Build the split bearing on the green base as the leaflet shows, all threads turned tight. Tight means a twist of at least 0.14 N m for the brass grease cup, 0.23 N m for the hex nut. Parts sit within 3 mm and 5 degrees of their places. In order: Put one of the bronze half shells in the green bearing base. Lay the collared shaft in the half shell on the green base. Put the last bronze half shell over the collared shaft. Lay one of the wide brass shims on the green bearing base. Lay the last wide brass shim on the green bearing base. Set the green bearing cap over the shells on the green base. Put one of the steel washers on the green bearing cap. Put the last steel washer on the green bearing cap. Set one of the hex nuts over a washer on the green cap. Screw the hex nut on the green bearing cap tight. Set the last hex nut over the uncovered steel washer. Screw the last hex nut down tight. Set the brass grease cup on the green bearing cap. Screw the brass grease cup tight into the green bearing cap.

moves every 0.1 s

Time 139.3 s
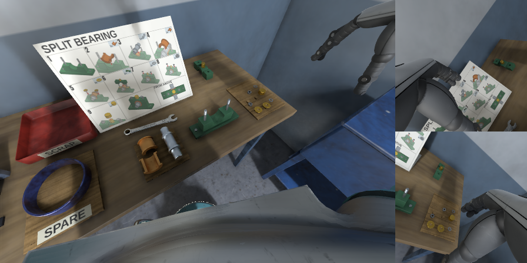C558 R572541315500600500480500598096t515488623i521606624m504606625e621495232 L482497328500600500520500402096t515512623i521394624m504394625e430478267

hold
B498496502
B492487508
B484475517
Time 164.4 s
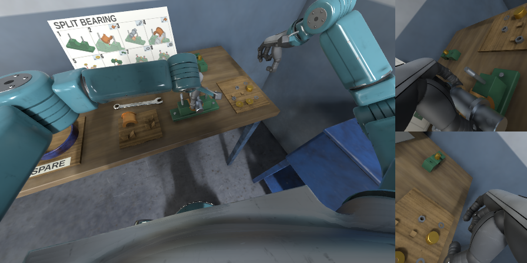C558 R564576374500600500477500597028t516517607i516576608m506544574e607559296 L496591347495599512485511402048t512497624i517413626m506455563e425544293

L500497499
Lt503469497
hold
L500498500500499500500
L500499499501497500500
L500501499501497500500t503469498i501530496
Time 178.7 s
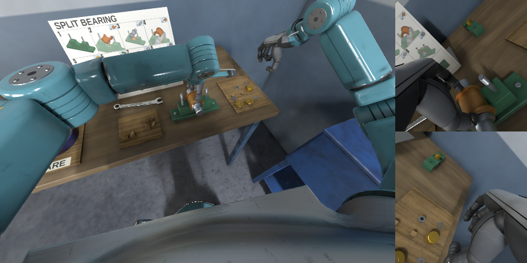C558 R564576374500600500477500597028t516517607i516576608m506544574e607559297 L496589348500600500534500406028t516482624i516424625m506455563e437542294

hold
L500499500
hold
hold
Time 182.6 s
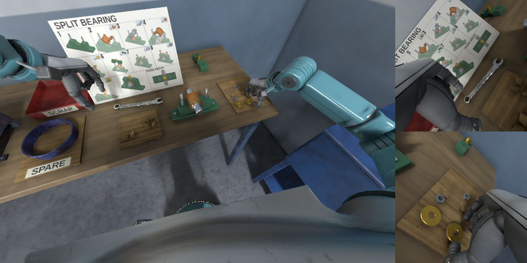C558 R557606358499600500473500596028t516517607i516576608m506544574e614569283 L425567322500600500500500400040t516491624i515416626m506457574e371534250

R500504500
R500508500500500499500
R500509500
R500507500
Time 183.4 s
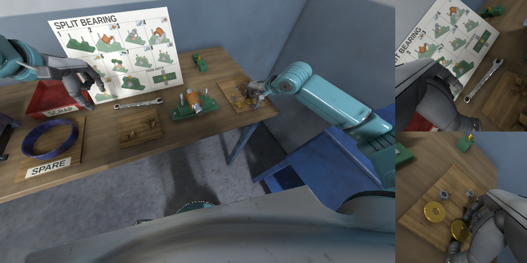C558 R557610359500600500473500596028t516517607i516576608m506544574e613570282 L425567322500600500500500400040t516491624i515416626m506457574e371534250

Rt501505500i501495500
Ri501495500
Ri501495500
Rt500502500i500495500
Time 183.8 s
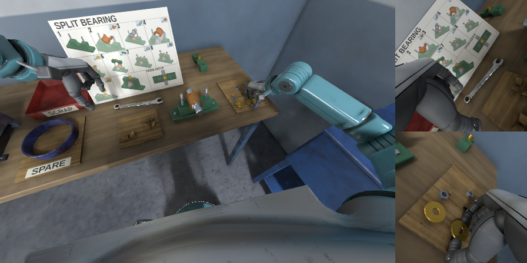C558 R557610359500600500473500596019t517522607i517569608m506544574e613570282 L425567322500600500500500400040t516491624i515416626m506457574e371534250

Ri500497500
Rt499498499
Rt500501499i501497499m500500498
Rt500503499i501496498m500500497
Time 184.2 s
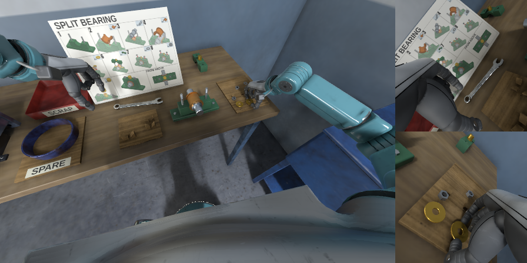C558 R557610359500600500473500596019t516522606i517568608m506544574e613570282 L425567322500600500500500400040t516491624i515416626m506457574e371534250

Rm500500497
Rt500504500i500495499m500500497
Rt500502499m500500497
Rm500500497
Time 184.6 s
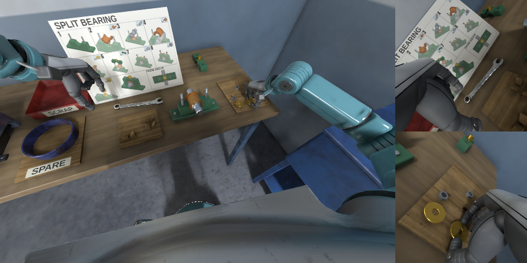C558 R557609359500600500473500596016t517524606i517566608m506544569e614570282 L425567322500600500500500400040t516491624i515416626m506457574e371534250

Rm500500497
Rm500500497
R500500500
R500496500
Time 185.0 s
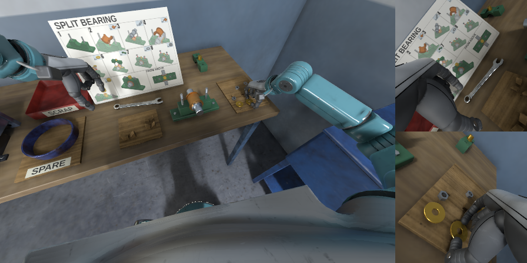C558 R557609359500600500473500596016t517524606i517566608m506544566e614570282 L425567322500600500500500400040t516491624i515416626m506457574e371534250

R499490500
R494482499
R486476497500499500500t500503499m500501499
R473473495500497500500
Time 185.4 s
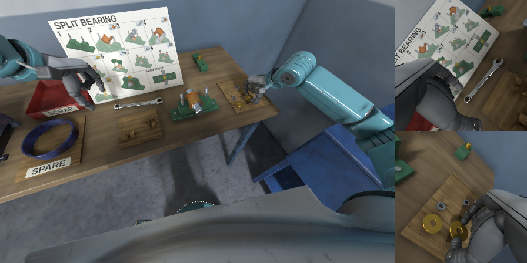C558 R555602358500600500472500596016t517524606i517566608m506544566e612569285 L425567322500600500500500400040t516491624i515416626m506457574e371534250

R463473493500496500500i501495498m500501498
R458472493500496500500
R457473493500496500500
R456475492500495500500
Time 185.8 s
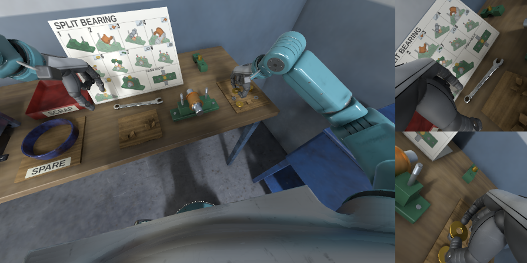C558 R535589354500600500466500594016t517525607i517567608m506545564e602570295 L425567322500600500500500400040t516491624i515416626m506457574e371534250

R455477491500495500500
R453482491500495501500
R452487491500495501500
R451492491500495500500
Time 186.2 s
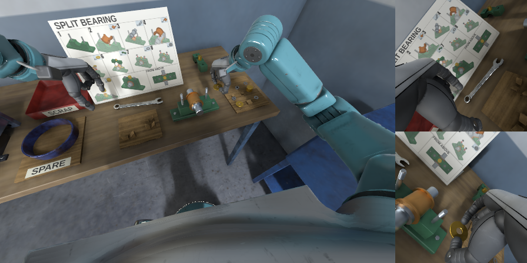C558 R515582351500600500459500591016t517525607i517567608m506545564e587570304 L425567322500600500500500400040t516491624i515416626m506457574e371534250

R450495491500495500500e461496517
R449498491500495500500
R451499491500495500500
R456500491500495501500
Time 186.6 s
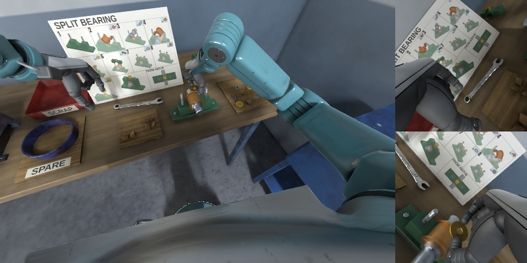C558 R494581347500600500452500588016t517525607i517567608m506545564e570569311 L425567322500600500500500400040t516491624i515416626m506457574e371534250

R463502492500495501500
R474506495
R485508497
R494506499
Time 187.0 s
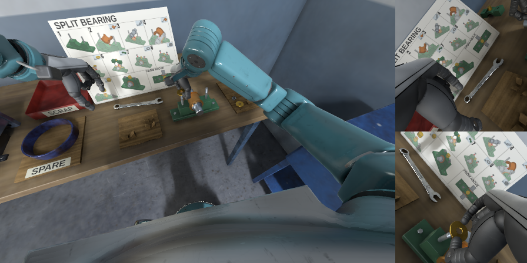C558 R484584344500600500449500586016t517525607i517567608m506545564e561569311 L425567322500600500500500400040t516491624i515416626m506457574e371534250

hold
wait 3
R501501500
R501502499
R500502499
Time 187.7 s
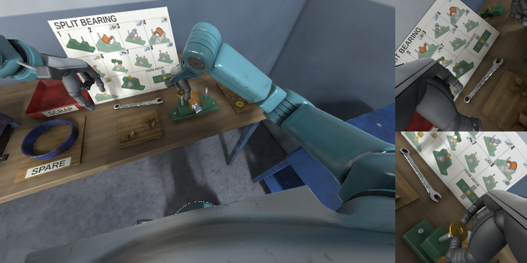C558 R484585344500600500449500586016t517525607i517567608m506545564e561570311 L425567322500600500500500400040t516491624i515416626m506457574e371534250

R500502500
R500503500
R500503500
R500502500
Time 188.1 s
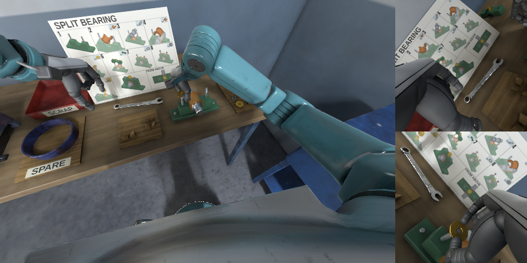C558 R484586344500600500449500586016t517525607i517567608m506545564e561571311 L425567322500600500500500400040t516491624i515416626m506457574e371534250

R500502500
R500503500
R500503500
R500503501
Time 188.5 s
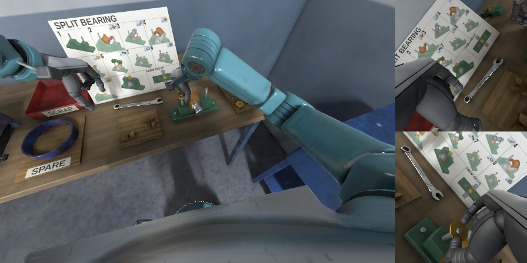C558 R484587344500600500449500586016t517525607i517567608m506545564e561571310 L425567322500600500500500400040t516491624i515416626m506457574e371534250

R500502501
R500501500
hold
hold
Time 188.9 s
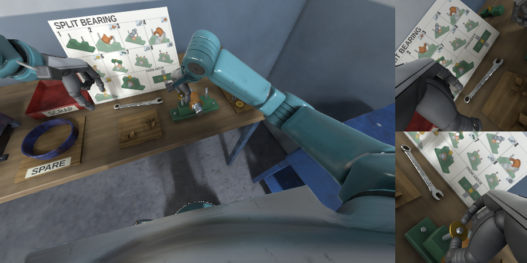C558 R484587344500600500449500586016t517525607i517567608m506545564e561572310 L425567322500600500500500400040t516491624i515416626m506457574e371534250

R500506500
R500513500
R500516500
R500516500
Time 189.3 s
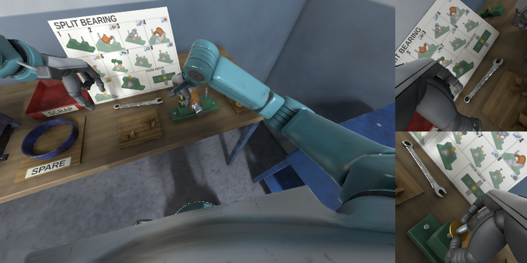C558 R484592344500600500449500586016t517525607i517567608m506545564e562574309 L425567322500600500500500400040t516491624i515416626m506457574e371534250

R500516500
R500515500
R500511500
R500507500t499501499i500496498m500500499
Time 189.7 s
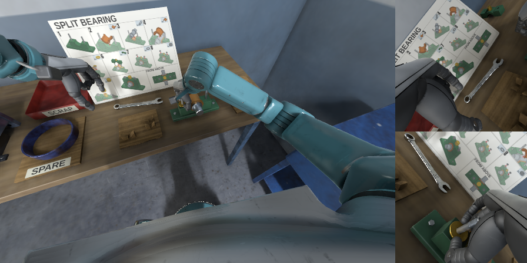C558 R484598344500600500449500586016t517525607i517567608m506545564e563576307 L425567322500600500500500400040t516491624i515416626m506457574e371534250

R500504500t500501500i500499500
Rt500499500i500501500m500500501
Rm500500501
Rt500498500i500502500
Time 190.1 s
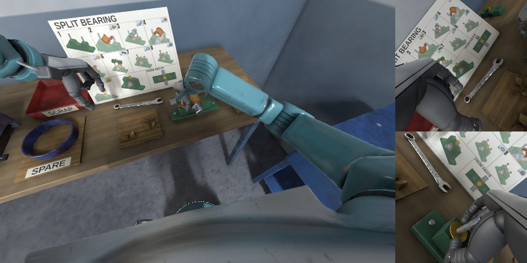C558 R484598345499600500449500586017t517524607i517567608m506545564e563577307 L425567322500600500500500400040t516491624i515416626m506457574e371534250

Rt500497500i500503500
Rt499494500i499509500m500500501
Rt497493500i498510500m500499505
Rt497494500i498508500m500498507
